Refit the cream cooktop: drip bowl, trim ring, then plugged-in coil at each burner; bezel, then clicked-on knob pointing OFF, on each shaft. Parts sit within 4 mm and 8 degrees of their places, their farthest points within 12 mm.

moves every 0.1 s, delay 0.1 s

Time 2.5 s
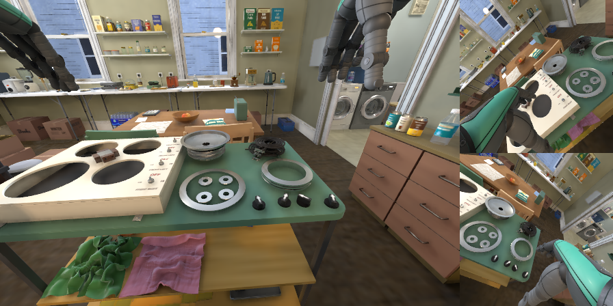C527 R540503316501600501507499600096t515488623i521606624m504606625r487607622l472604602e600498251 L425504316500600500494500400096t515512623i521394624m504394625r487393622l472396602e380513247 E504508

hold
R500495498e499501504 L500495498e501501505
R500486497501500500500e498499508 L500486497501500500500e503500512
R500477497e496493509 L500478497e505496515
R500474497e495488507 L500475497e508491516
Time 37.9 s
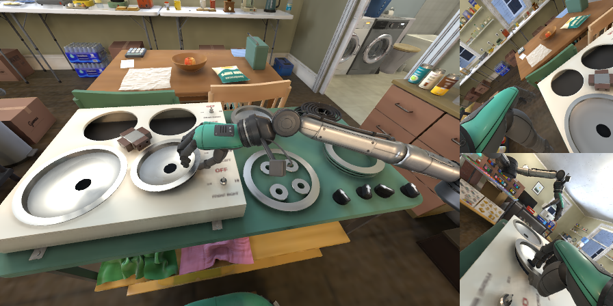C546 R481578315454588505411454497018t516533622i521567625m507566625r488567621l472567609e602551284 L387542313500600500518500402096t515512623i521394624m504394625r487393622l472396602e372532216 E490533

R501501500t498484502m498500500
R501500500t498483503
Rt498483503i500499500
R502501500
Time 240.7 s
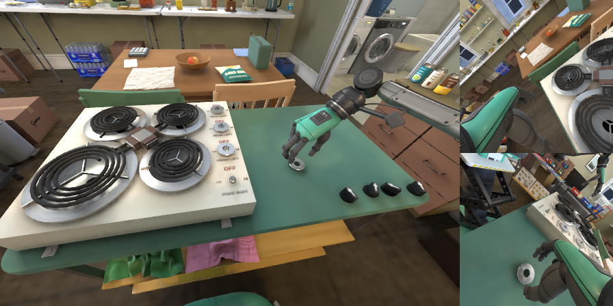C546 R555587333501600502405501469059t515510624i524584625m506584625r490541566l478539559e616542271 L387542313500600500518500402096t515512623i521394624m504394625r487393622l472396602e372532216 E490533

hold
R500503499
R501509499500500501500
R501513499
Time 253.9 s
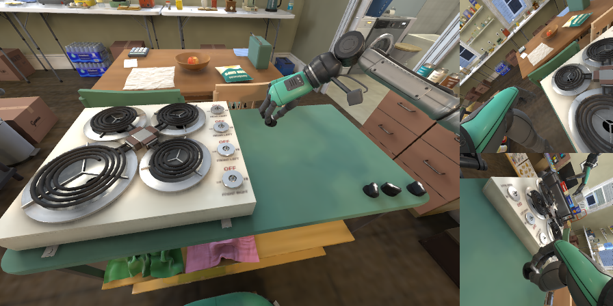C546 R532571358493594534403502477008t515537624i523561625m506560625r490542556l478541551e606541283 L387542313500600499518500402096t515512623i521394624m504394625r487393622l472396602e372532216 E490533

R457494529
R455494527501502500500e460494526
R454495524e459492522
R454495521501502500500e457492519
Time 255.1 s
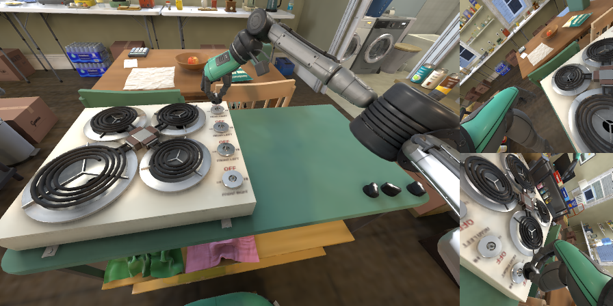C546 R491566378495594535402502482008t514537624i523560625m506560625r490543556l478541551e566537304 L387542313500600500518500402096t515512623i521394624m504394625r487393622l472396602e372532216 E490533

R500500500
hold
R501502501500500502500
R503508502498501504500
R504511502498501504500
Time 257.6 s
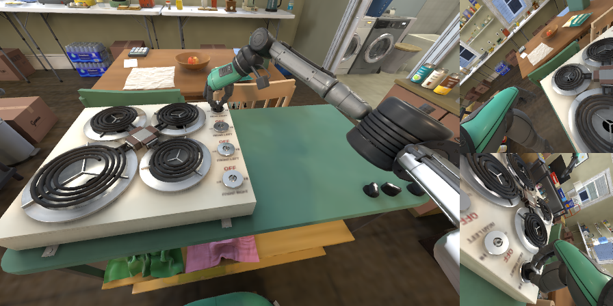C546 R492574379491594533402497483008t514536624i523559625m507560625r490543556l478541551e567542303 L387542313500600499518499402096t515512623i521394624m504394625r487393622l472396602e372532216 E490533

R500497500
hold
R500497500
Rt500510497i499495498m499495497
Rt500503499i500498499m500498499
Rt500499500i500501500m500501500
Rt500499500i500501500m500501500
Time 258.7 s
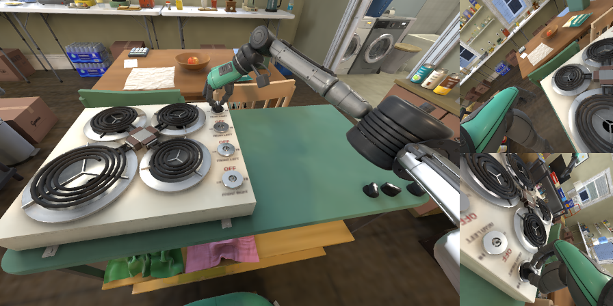C546 R492573379491594533402497483015t515533624i524563625m507563626r490543556l478541551e567541304 L387542313500600500518500402096t515512623i521394624m504394625r487393622l472396602e372532216 E490533

Ri500504500r500498506l500498505
Rr500499504
R500499499r500497504l500500502
R500493499r500498503l501500502
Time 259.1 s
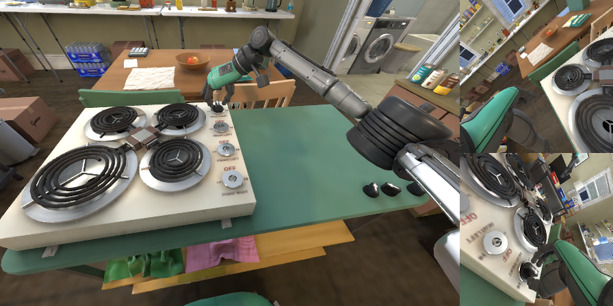C546 R492573379491594533402497483027t515526624i524568625m507569625r490541561l478539556e567541304 L387542313500600499518500402096t515512623i521394624m504394625r487393622l472396602e372532216 E490533

R502485499r500499503e503490500
R511482493499502500500r500500502
R523483486498504499500r500500502l500500502
R535488479497506499500r500500502
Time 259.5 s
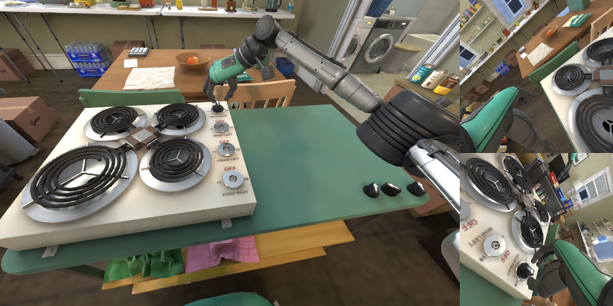C546 R495567377492594532401497485028t515526624i524568625m507569626r490539564l479539557e570539303 L387542313500600499518499402096t515512623i521394624m504394625r487393622l472396602e372532216 E490533

R543494474496507499500l500500502
R547501471495507499500r500501501
R547504471495507500500
R547505471496508500500e545500470
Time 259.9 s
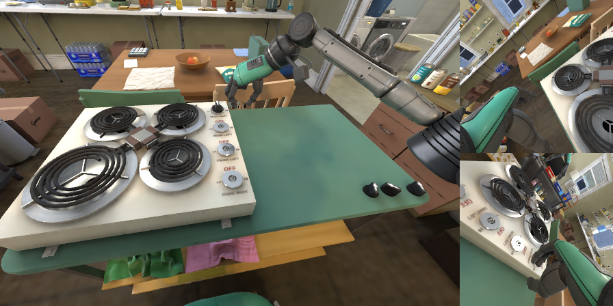C546 R514566365496596528400498495028t515526624i524568625m507569626r490540566l479539559e589539296 L387542313500600499518500402096t515512623i521394624m504394625r487393622l472396602e372532216 E490533

R547507470495508499500e542497467
R547508471495507499500e538496465
R547509471495507500500
R547509471495508500500
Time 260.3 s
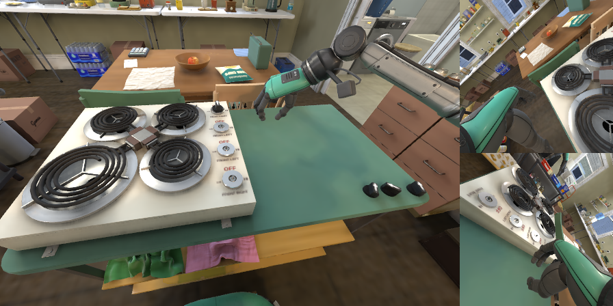C546 R534568353500597523400498507028t515526624i524568625m507569626r490540566l479539559e608539282 L387542313500600499518499402096t515512623i521394624m504394625r487393622l472396602e372532216 E490533

R547510472495508500500
R547510472495507500500
R547510472495507500500
R546511472496508500500
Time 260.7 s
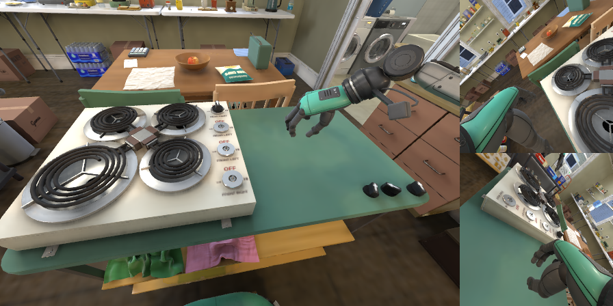C546 R555573340501599517402498519028t515526624i524568625m507569626r490540566l479539559e621536263 L387542313500600499518499402096t515512623i521394624m504394625r487393622l472396602e372532216 E490533

R546511472496508500500
R547511472495507501500
R547511472495507501500
R546512472496508501500e502488459
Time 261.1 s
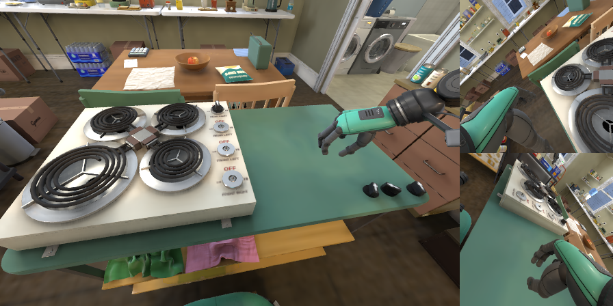C546 R575578327502599510405499530028t515526624i524568625m507569626r490540566l479539559e627528243 L387542313500600500518500402096t515512623i521394624m504394625r487393622l472396602e372532216 E490533

R545512472496507501500e499490465
R541511475496506501500e498491470
R536510478496506500500
R528507484497505500500
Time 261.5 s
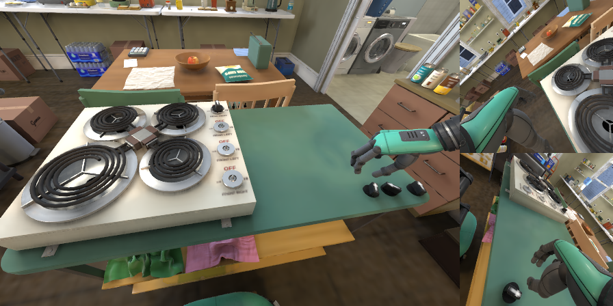C546 R594583315501600505408499540028t515526624i524568625m507569626r490540566l479539559e627523226 L387542313500600500518500402096t515512623i521394624m504394625r487393622l472396602e372532216 E490533

R519505489498503500500
R509502495
hold
hold
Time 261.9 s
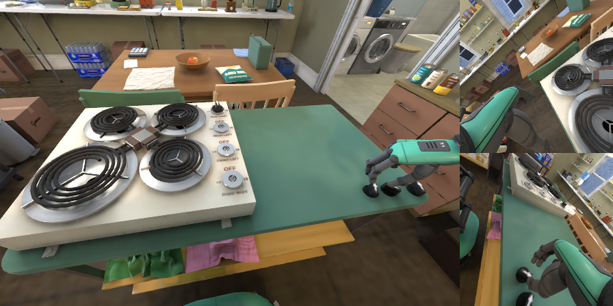C546 R601585311501600503410500543028t515526624i524568625m507569626r490540566l479539559e626522221 L387542313500600499518500402096t515512623i521394624m504394625r487393622l472396602e372532216 E490533

R500507499
R501514498499499499500
R501515498
R500513499
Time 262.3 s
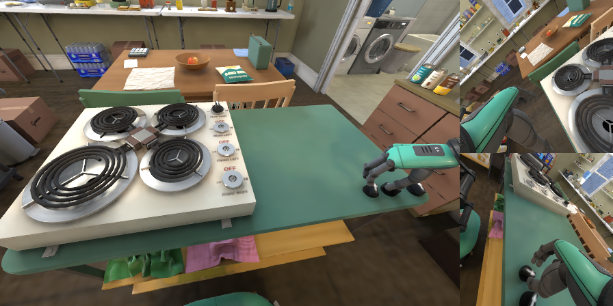C546 R601589311502600502410501543028t515526624i524568625m507569626r490540566l479539559e626522222 L387542313500600500518500402096t515512623i521394624m504394625r487393622l472396602e372532216 E490533

R500511500
R500509501
R500505500
hold
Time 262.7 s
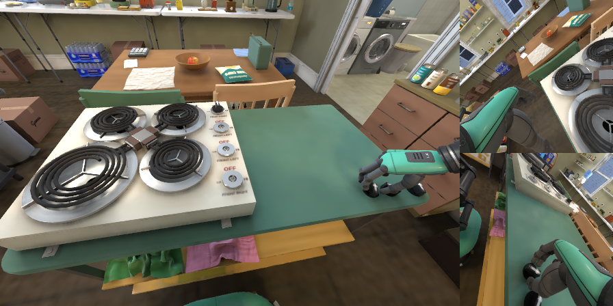C546 R601593311502600501410501543028t515526624i524568625m507569626r490540566l479539559e626522223 L387542313500600500518500402096t515512623i521394624m504394625r487393622l472396602e372532216 E490533

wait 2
R500500500t500504500i500496500m500494500
hold
Rt500504500i500496500m500494500
Rt500504500i500496500m500494500
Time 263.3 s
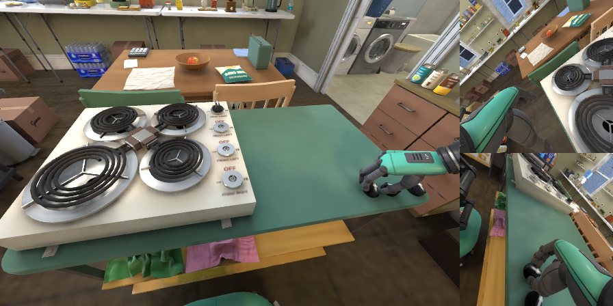C546 R601593311502600502410501543022t515528624i524565625m507565626r490540566l479539559e626522223 L387542313500600499518500402096t515512623i521394624m504394625r487393622l472396602e372532216 E490533

Rt500504500i500496500m500494500
Ri500496500m500494499
Rt500504500i500496500m500494499
Rt500499500i500496500m500499500
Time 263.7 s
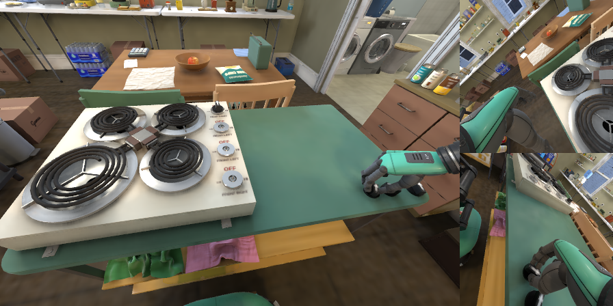C546 R601593311502600502410501543012t515532624i524561625m507558626r490540566l479539559e626522223 L387542313500600499518500402096t515512623i521394624m504394625r487393622l472396602e372532216 E490533

Ri500495500
Rt500505499i500499500m499497499
Rt501512497i499498499m499495498r500501498l500500498
Rt502517495i499497498m499493497r500500497l501500497
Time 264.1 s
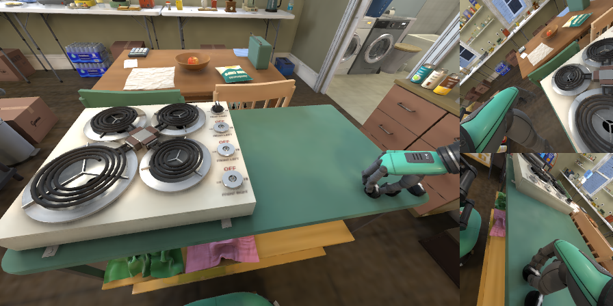C546 R601593311502600502410501543011t515531625i524557626m507557626r490540566l479539559e626522223 L387542313500600499518500402096t515512623i521394624m504394625r487393622l472396602e372532216 E490533

R500495500i499495498
R500488500i499493497m500492496r500500497l501501497
R494480501499498500500r500500497
R483474502499495500500l500500498
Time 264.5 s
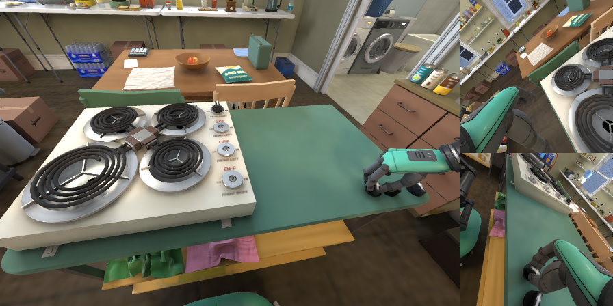C546 R601591311502600502410501543009t515534624i524559625m506557626r491540563l479539556e626522222 L387542313500600499518499402096t515512623i521394624m504394625r487393622l472396602e372532216 E490533

R470474504500493500500i499494498r499500497l500500498
R459477507500490500500
R451481510499488500500r500501497l500501498
R449485512499488500500
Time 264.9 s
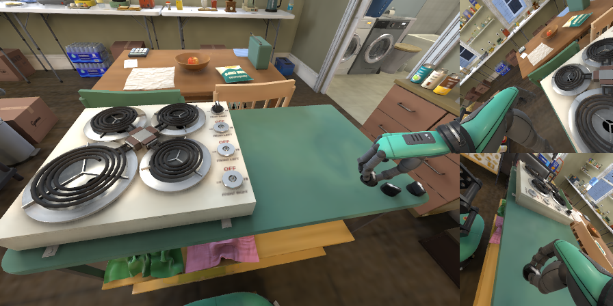C546 R589580313502600501406501533008t515534624i524558625m507556625r490540559l479540554e627523226 L387542313500600500518500402096t515512623i521394624m504394625r487393622l472396602e372532216 E490533

R448487514500489500500
R448489516500490500500r500501498l500501498
R448490517500490500500
R449491518500490500500
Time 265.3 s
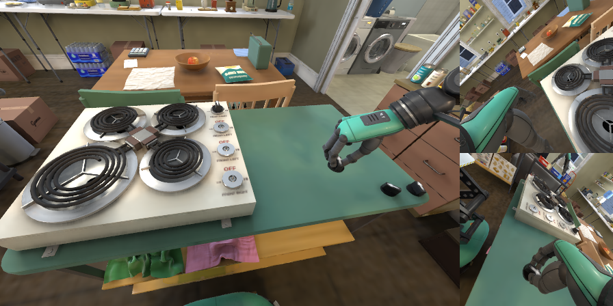C546 R566574319502600501401502516008t515534624i524558625m507556625r491541557l479541552e627529244 L387542313500600499518500402096t515512623i521394624m504394625r487393622l472396602e372532216 E490533

R450492520500491500500r499502499
R450493521500492501500
R450494522500492501500e472512550
R450494523500492500500
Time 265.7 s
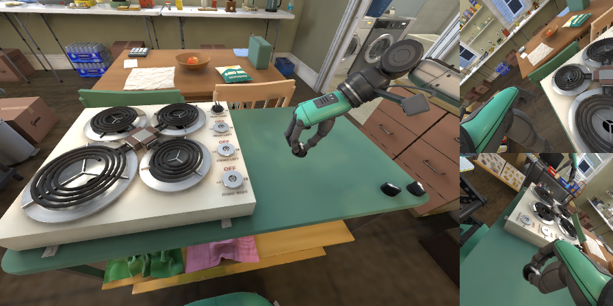C546 R544571328502600500400502503008t515534624i524558625m507556625r490543556l478541551e619538267 L387542313500600499518500402096t515512623i521394624m504394625r487393622l472396602e372532216 E490533

R451495525501493500500
R451495526501494500500
R452495526500494500500
R453496527500495501500
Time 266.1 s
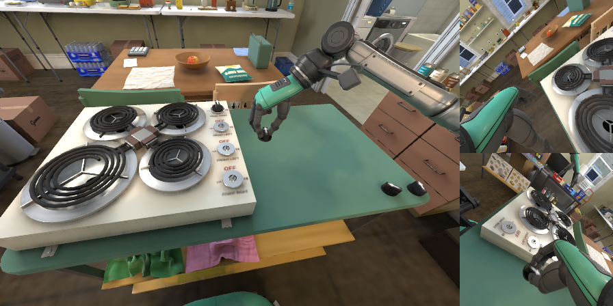C547 R522569338503600500400503492008t515534624i524558625m507556625r490543556l478541551e602541287 L387542313500600499518500402096t515512623i521394624m504394625r487393622l472396602e372532216 E490533

R456497528501496501500
R460497526501496500500e455492522
R468498521501497500500
R478498515501498501500
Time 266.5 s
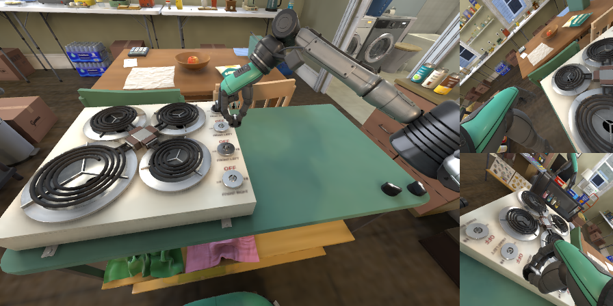C546 R503567350503600499401503484008t515534624i524558625m507556625r490543556l478541551e581540300 L387542313500600499518499402096t515512623i521394624m504394625r487393622l472396602e372532216 E490533

R488500509
hold
R500500501501500500500
hold
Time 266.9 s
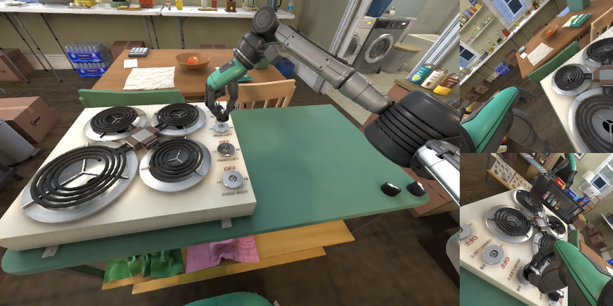C546 R496567354502600500402502482008t515534624i524558625m507556625r490543556l478541551e573538303 L387542313500600499518499402096t515512623i521394624m504394625r487393622l472396602e372532216 E490533

hold
R499505501502496501500
R497511502503493502500
R498513501503495501500
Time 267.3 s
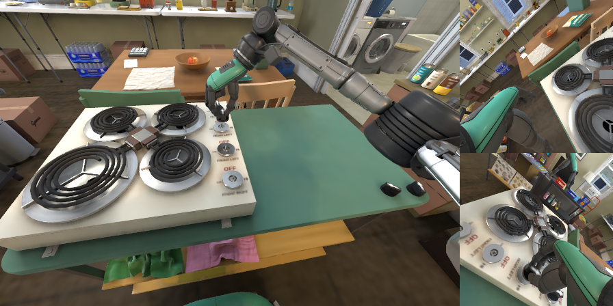C546 R496568355502600502402502480008t515534624i524558625m507556625r490543556l478541551e572539303 L387542313500600500518500402096t515512623i521394624m504394625r487393622l472396602e372532216 E490533

R499511500
R500509500500500500500
R500508500
R500505500
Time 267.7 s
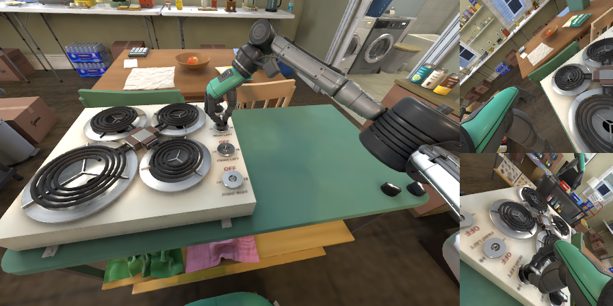C546 R495573355501600504403502476008t515534624i524558625m507556625r490543556l478541551e572541302 L387542313500600499518500402096t515512623i521394624m504394625r487393622l472396602e372532216 E490533

hold
hold
R500504499
R500507500
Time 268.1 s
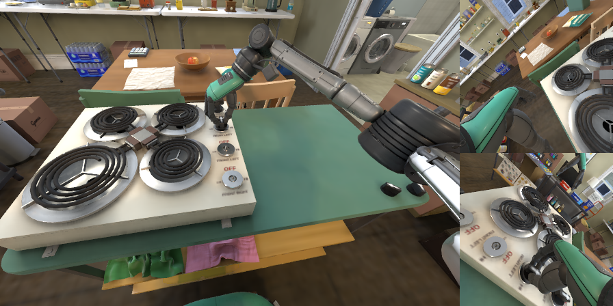C546 R495574355501600504403502476008t515534624i524558625m507556625r490543556l478541551e572542302 L387542313500600499518500402096t515512623i521394624m504394625r487393622l472396602e372532216 E490533

R500510500t500515495
R500514500
R501517500
R501519501
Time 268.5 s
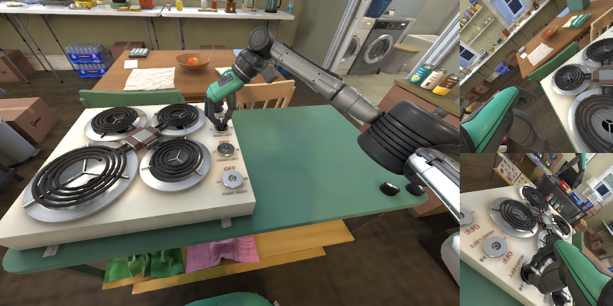C546 R495575356500600505403501476008t515533624i524557625m507556625r490543556l478541551e572543303 L387542313500600500518500402096t515512623i521394624m504394625r487393622l472396602e372532217 E490533

R500520501
R501518501
R501512501
R501505501
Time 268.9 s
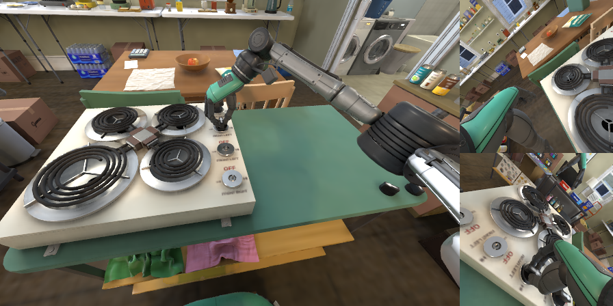C546 R495575356500600505403501476008t515533624i524557625m507556625r490543556l478541551e572543303 L387542313500600500518500402096t515512623i521394624m504394625r487393622l472396602e372532217 E490533

R501501501
R500497501e501495500
R500496500
hold
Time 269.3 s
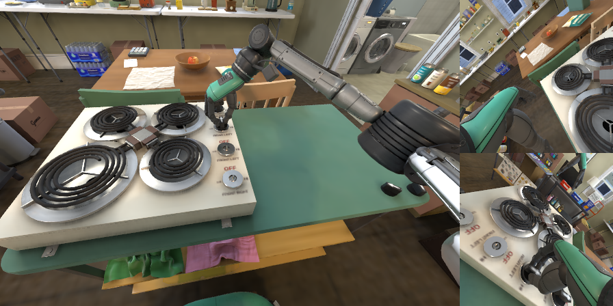C546 R495575355501600504403502476008t515534624i524558625m507556625r490543556l478541551e572542302 L387542313500600499518499402096t515512623i521394624m504394625r487393622l472396602e372532216 E490533

hold
Rt501511497i499495498m499494497
Rt500504499i500498499m500498499
Rt500499500i500501500m500501500
Rt500499500i500501500m500501500
Rt500498500i500502500m500502500
